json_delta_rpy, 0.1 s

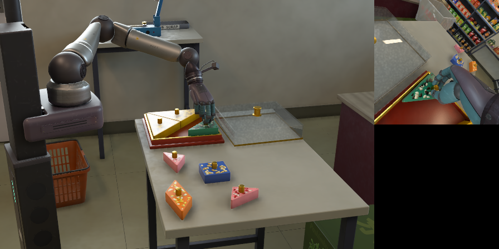R 540 -63 77, 1 4 -100, -2 -100 -4, 9, tips 15 38 124, 23 62 124, 3 61 122, -10 40 66, -21 39 60. Base. Camera -332 -1574 792, 43 82 -39, 88 -47 0

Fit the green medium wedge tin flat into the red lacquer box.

{"arm": {"position": {"x": -0.1, "y": -0.3, "z": -2.3}, "grip": 0.00}}
